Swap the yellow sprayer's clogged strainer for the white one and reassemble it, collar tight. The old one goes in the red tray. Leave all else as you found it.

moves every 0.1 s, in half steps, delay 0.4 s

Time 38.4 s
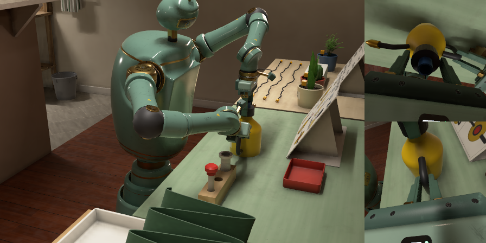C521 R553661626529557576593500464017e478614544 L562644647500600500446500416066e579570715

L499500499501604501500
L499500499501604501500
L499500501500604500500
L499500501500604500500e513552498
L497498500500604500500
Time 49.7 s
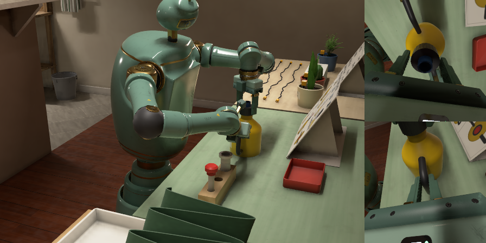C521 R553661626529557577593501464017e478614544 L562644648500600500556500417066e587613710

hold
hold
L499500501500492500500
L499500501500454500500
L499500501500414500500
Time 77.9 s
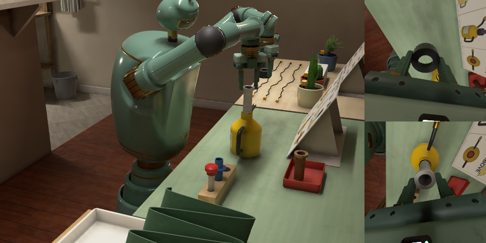C521 R563625647500600500599500513045e523567586 L587625710500600500557500418054e566574779

R499552501
R499538499
R499522499
R499508499
R499502501
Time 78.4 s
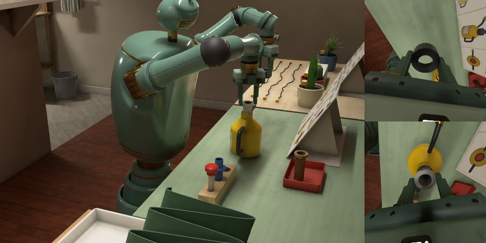C521 R563641647500600500599500513045e527575584 L588625710500600500557500418054e566574779

hold
hold
R499498499500500500519
hold
hold
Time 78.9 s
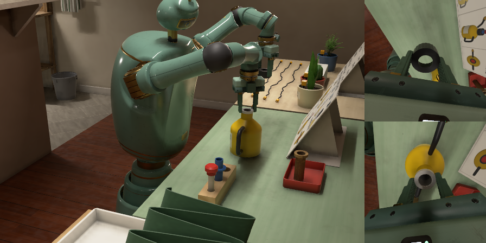C521 R562645647500600500599500513045e528577584 L588625710500600500557500418054e566574779

R499500501
R499496501
R497476500
R495456493
R484460464
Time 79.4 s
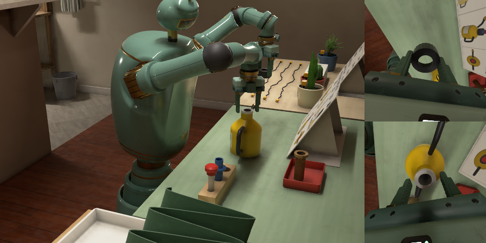C521 R562645647500600500599500513064e528577584 L588625710500600500557500418054e566574779

R471478431500500500496
R463498413
R461512408
R460516407
R460518407499500501496
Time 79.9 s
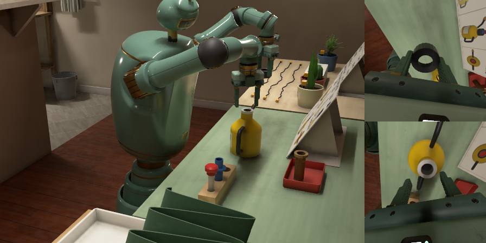C521 R559638639501600500599499513060e521573577 L588625710500600500557500418054e566574779

R460520404
R460518404
R461518406
R460518407499500501496
R460518407
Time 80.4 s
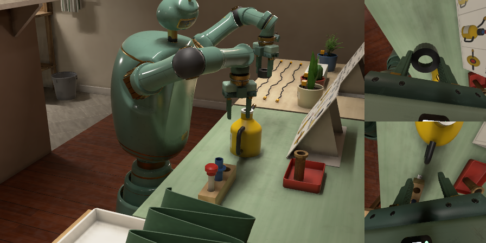C521 R549642614500600500599500513056e502577558 L588625710500600500557500418054e566574779

R461520406
R460520404499500499500e414530479
R461518408499500499496e417530484
R465514420e433530491
R473512435e450522495
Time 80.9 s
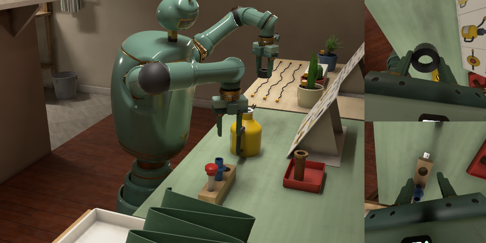C521 R537648585500600501599500513052e478585547 L588625710500600500557500418054e566574779

R485508462e474512498
hold
hold
hold
R499516499
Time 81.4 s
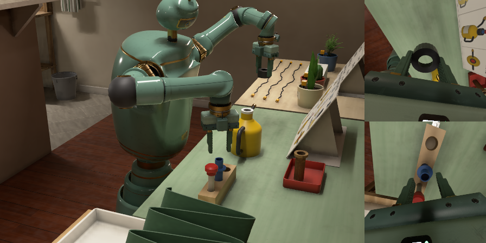C521 R530651569500600501599499513048e461592544 L587625710500600500557500418054e566574779

R500534497
R500542497
R500542497500500500492
R499532499
R499518501
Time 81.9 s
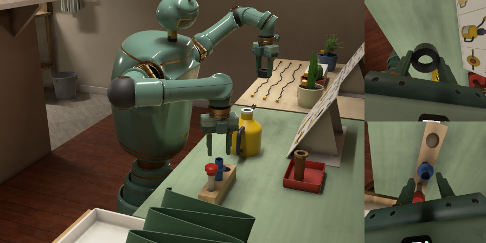C521 R530655568500600500599500513048e462593544 L587625710500600500557500418054e566574779

R499508501
hold
hold
R500498500500500500473
hold
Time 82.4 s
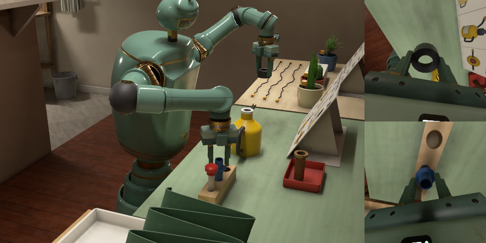C521 R530662568500600500599500513040e463596543 L587625710500600500557500418054e566574779

hold
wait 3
R499472501
R499440501
R499416501
R499400501
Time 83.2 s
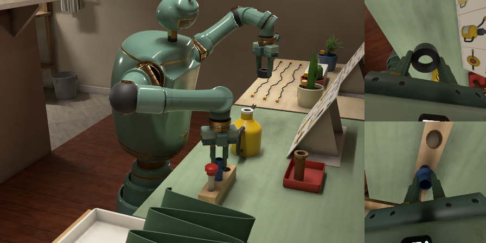C521 R530662568500600500599500513025e463596543 L587625710500600500557500418054e566574779

R500394508
R505396518
R513402533
R518410551
R526428569500498500500
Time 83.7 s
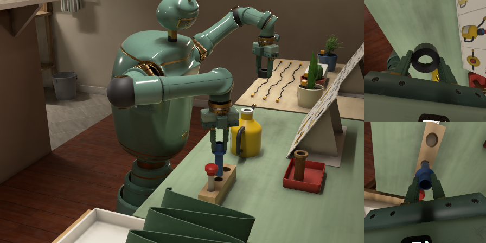C521 R530639569500600500599500513025e461589545 L587625710500600500557500418054e566574779

R532446583
R536466592500500500500e567450531
R537480596
R539492597
R540500599
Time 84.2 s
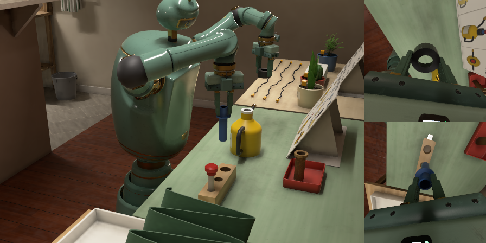C521 R536619582500600500599500514025e474575550 L587625710500600500557500418054e566574779

R539504600
R539504600
R539502600
R540502601
R542504600
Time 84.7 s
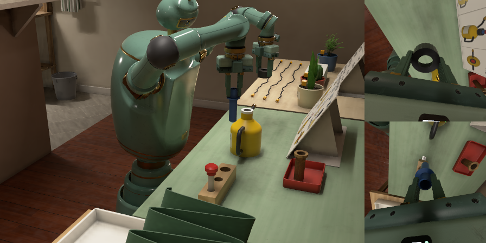C521 R546615608500600499599500514025e495566561 L588625710500600500557500418054e566574779

R539504597
R534502585
R527502568
R516502539
hold
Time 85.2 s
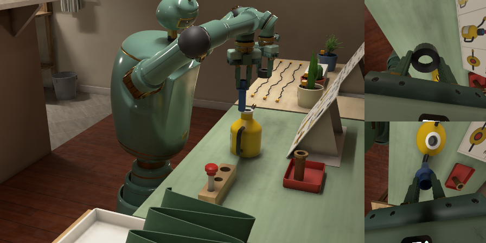C521 R558616638500600499599501514025e516563580 L588625710500600500557500418054e566574779

hold
hold
R499510499
R500520497
R501522496
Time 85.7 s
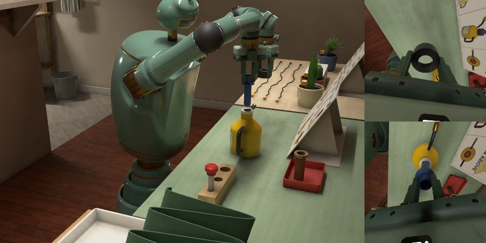C521 R562616648500600500599500514025e521563587 L588625710500600500557500418054e566574779

R500524497
R499532499
R500542500
R500552500
R500558500
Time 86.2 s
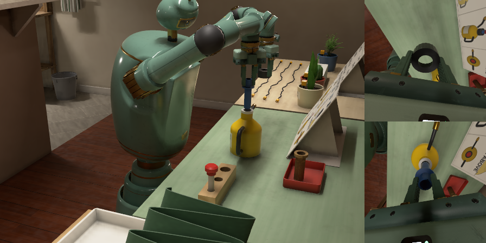C521 R563621647500600500599500514025e522566586 L588625710500600500557500418054e566574779

R500556500
R500550500e510520498
R497534500
R497520500
hold
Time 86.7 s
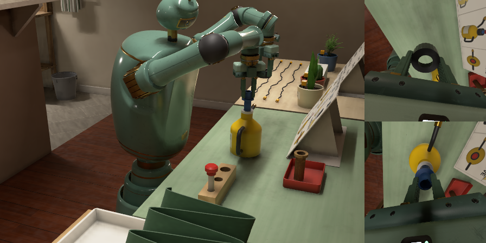C521 R563634647500600500599500514025e526573584 L588625710500600500557500418054e566574779

hold
R500498500
hold
R500500500500500500519
hold
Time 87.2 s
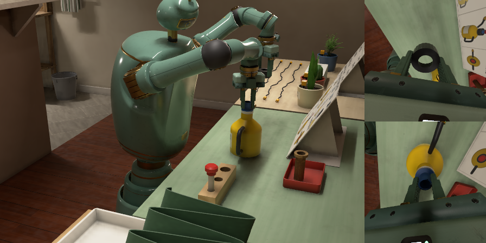C521 R563641647500600500599500514025e527575584 L588625710500600500557500418054e566574779

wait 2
R497494500
R497474500
R499454499
R495448493503502500500
R491452483508504500500
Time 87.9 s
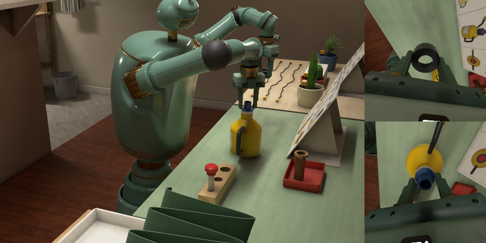C521 R563641647500600500599500514044e527575584 L588625710500600500557500418054e566574779

R486472471517508499500
R481496458527514497503
R479508451532514497500
R478510450531514498500
R479510451530514497500
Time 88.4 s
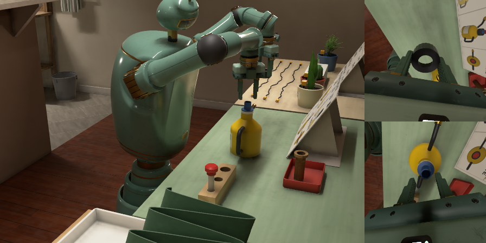C521 R561630644501600505599498512044e521572578 L588625710500600500557500418054e566574779

R479512451530514497500
R481514453531514498500
R482518457532516497503
R484522464531516496500
R486526468530514497500
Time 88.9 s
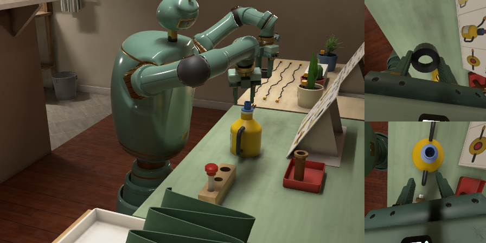C521 R555633630507593535600494495047e504586556 L588625710500600500557500418054e566574779

R489532474530514497500
R490536478531514496500
R492538482531514496500
R494542486530514497500
R495542490528514499500
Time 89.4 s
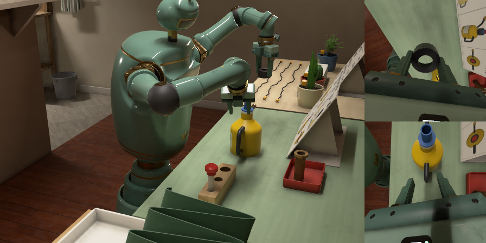C521 R551640620517579559598495479050e483602545 L587625710500600500557500418054e566574779

R497538492524512497500
R497524494515508498500
hold
hold
hold
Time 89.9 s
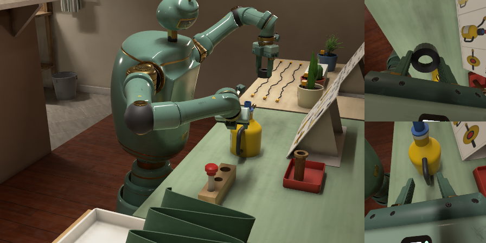C521 R550651616528559575594500466050e469613543 L587625710500600500557500418054e566574779

R505514515 L490502475500498500500
R510528531 L482502446500494500500
R513534536 L473504422500492500500
R513534536500500500480 L469504410500492500500
R508526526e530504506 L467504403497492500500
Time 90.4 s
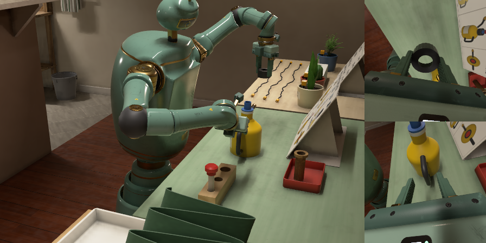C521 R550652617529557577593500464050e469614543 L587625710500600500557500418054e567573777

R505516515e519498503 L467506400497492500500
R502506507e507502501 L467506403497492500500
R499502501499500499470 L467506403497492500500
R499498501 L467504403497490500500
L465504404499490499500
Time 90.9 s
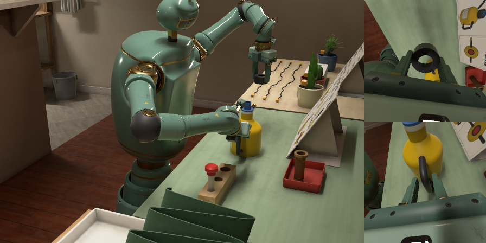C521 R553661625529557577594501465030e477617544 L580627686500600501563501422054e573563754

L470504417499494499500
L477502436497496500500
L487500467497496500500
L495500490
hold
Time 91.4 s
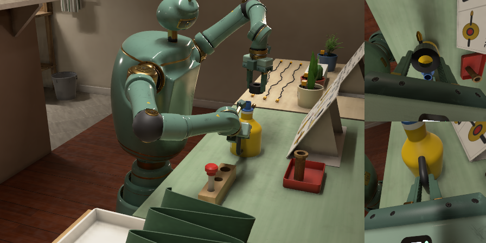C521 R553661626529558576594500465017e478617544 L571628660500600502569501427054e573558728

hold
L487498485
L473500470
L469512466
L472528472
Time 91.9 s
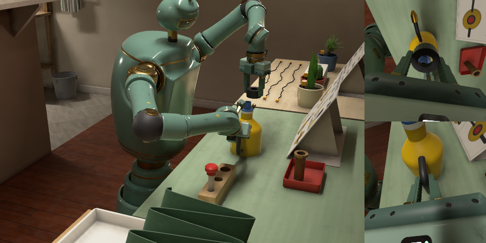C521 R553661626529558576594500465017e478617544 L569629654500600500570500429054e572558724

L484538485
L493538496
L497524500
hold
hold
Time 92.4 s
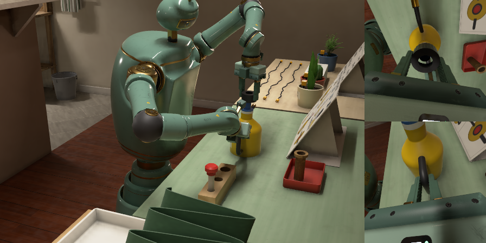C521 R553661626529558576594500465017e478617544 L562633647500600501570501429054e571559714

hold
L501502501
L501504501
L500508503
L499512501
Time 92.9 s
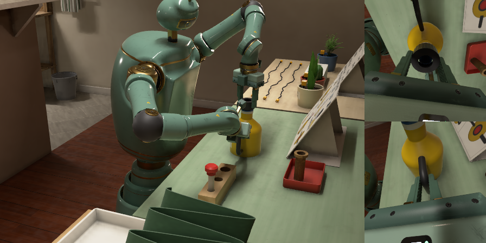C521 R553661626529558576594500465017e478617544 L562637647500600501570501429054e572560714

L499508501
hold
hold
L499506499
L499512499
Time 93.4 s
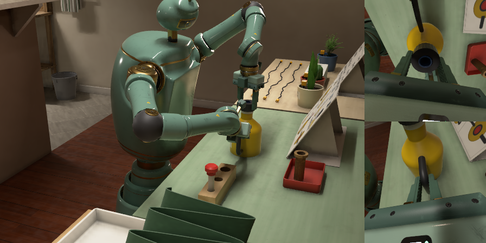C521 R553661626529558576594500465017e478617544 L562640647500600501570501429054e573562714

L497514500
L497512500499508499500e498498496
L497506500500546500500e506506500
L497502500501586501500
L500502500501604501500
L499502499500608503500e536558508
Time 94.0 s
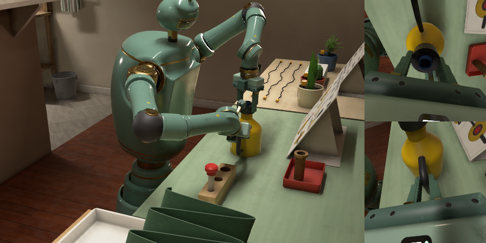C521 R553661626529558576594500465017e477617544 L562642647500600501570500428054e573562713

L499502499501608501500
L497502497501608501500
L497502497500608503500
L497502497500608503500e521558495
L497502497501608501500
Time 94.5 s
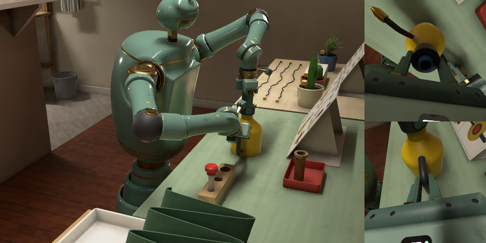C521 R553662626529558576593500464017e477617544 L562643647501600500493500400054e580573715

L497502497501608501500
R500496506 L497504497500608503500
L497502497500608503500
L497502497500608500500
L496502496500608500500
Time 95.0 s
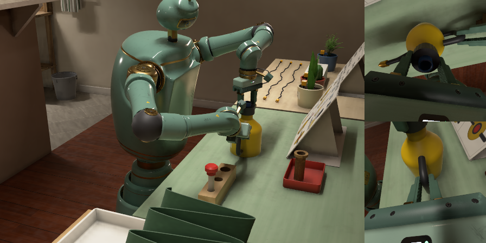C521 R553662625529558576593500464017e477617544 L562643647501600500407501464054e586586715

L496502496500608503500
L496502496500608503500e504556490
L496502496499608501500
L496502496499608501500
L494502497499608501500
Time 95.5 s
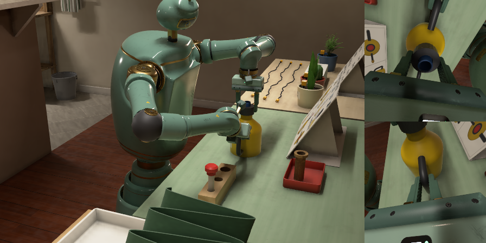C521 R553662625529558576594500465017e477617544 L562643647501600501415500552054e587598713

L494502497499608501500e498530493
L496502496499608501500e500514500
L497502497499608501500e500506500
L497502497499608501500e500506503
L496502499497608503500e500506503
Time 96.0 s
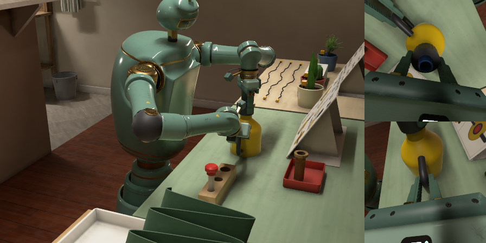C521 R553662625529558576594499465017e477617544 L562643647500600501500499600054e587608710

L496502499497608503500e500512500
L496500499499608501500e500514500
R500498503503500500500 L497500497499608501500e500510500
L497500497499610501500e500506500
L499500499497608503500e500506503
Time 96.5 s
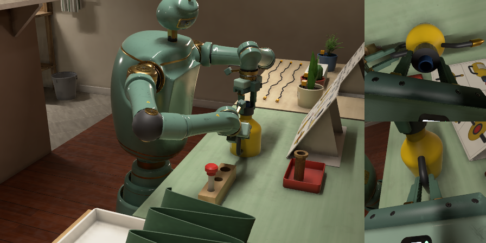C521 R553662625529558576594500465017e477617544 L562643647500600501586499552054e587609710

L499500499497608503500e500510503
L497500500499608501500
L497498497499600501500
L497498497499564501500
hold
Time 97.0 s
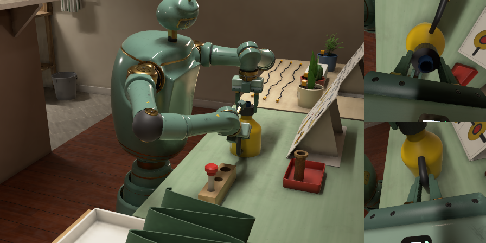C521 R553661625529558576593500464017e477617544 L562643647500600501589500454054e587610710

hold
L499498499
L499498499499502501512
hold
L499498499497500500500
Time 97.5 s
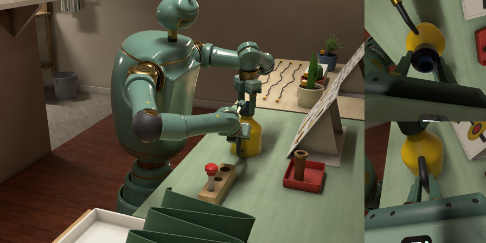C521 R553661625529558576593501464017e477617544 L562644647501600501548501412054e586614709

hold
L499500501500492500500
L499500501500454500500
L499498501500414500500
L500498503500398500500e505464513
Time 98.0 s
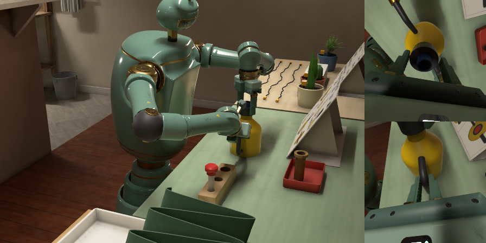C521 R553661626529558576594500465017e478617544 L562643646500600500548500412066e586614709

L501500501499394499500
L499500501499394499500
L499498501499394499500
L499498501500394500500
L499498501499394501500
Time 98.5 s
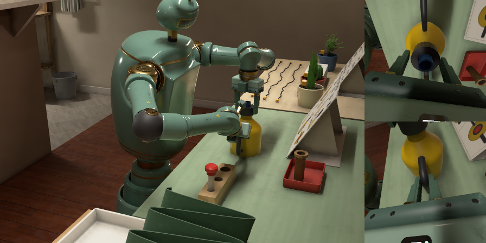C521 R553661626529558576594500465017e478617544 L562644647500600501591500459066e587606711

L500498500499394499500
L500498500499394499500
L499498501499394499500
L500498503500394500500
L500498503500394500500
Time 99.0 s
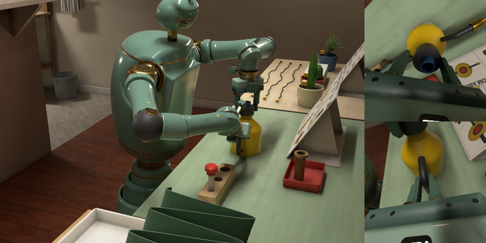C521 R553661626529558576594500465017e478617544 L562644646500600500582500557066e587592714

L500500500500394500500
L499500501499394499500
L499498501499394499500
L499498501500394500500
L500498500500394500500
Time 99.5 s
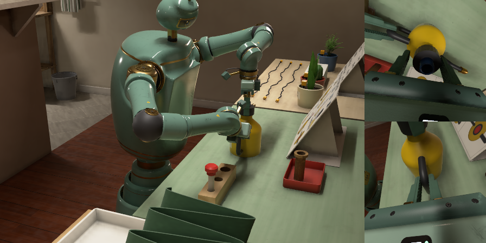C521 R553661626529558576594500465017e478617544 L562644647500600500494500600066e583579714

L500498500500394500500
L500498503501394499500
L500498503500394497500
L499498501499394499500
L499498501499394499500e484482497
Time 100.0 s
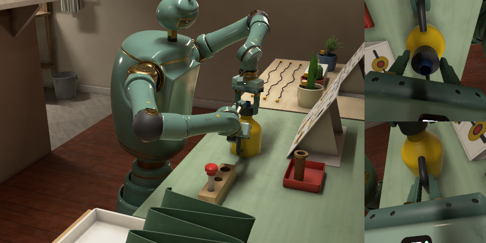C521 R553661626529558576594500465017e478617544 L562644646500600500411500547066e577567713

L499498501499394499500e499500499
L500500500499394499500e501502501
L500498500500394500500e500500500
R499498501 L499498501500394500500e500500500
L499500501499394499500e500500500
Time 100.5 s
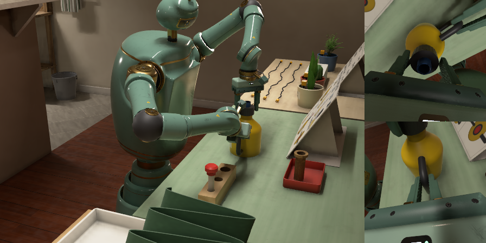C521 R553661626529558576594500465017e478617544 L562643647501600500414501448066e571559712

L499500501499394499500e500500500
L499498501499394499500e490490496
L499498501499394499500
L499500501501402499500
L499498501501440499500
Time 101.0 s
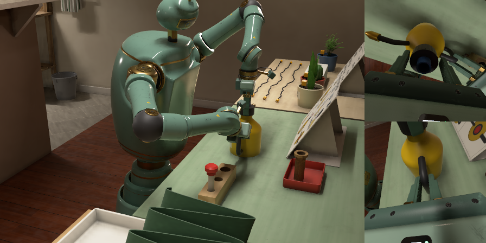C521 R553661626529558576594500465017e478617544 L562643647500600500499500400066e570559711

L500498500499480499500
hold
L499498501500500500500
hold
hold
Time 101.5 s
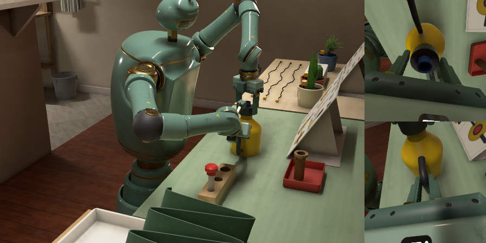C521 R553661626529558576594500465017e478617544 L562643646500600501570500429066e564553709

L500500500500500500477
hold
hold
hold
L500500500500508500500
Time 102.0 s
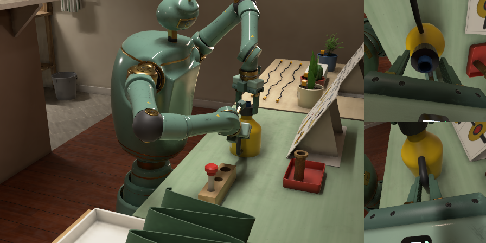C521 R553661626529558576594500465017e478617544 L562643647500600500570500429066e564553709

L497500500499546501500
L497500500499586501500
L499500499500604503500
L499500499500608503500
L499500499500608503500
